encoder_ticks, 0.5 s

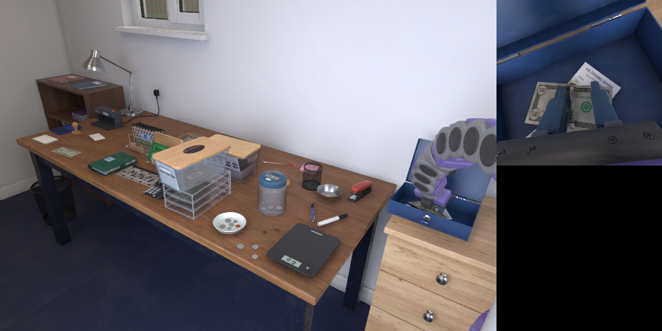R joints -35 29 4 10 -56 11 -93, 765 271 102, 62 -17 -77, -27 -96 0, 34. Torso joints 174. Base. Camera -423 247 746, 74 51 -45, 57 -82 1
1648,2381,2094,2166,1411,2168,991,34,174,0,0,2048

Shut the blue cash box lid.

1651,2371,2093,2173,1407,2169,992,44,174,0,0,2048
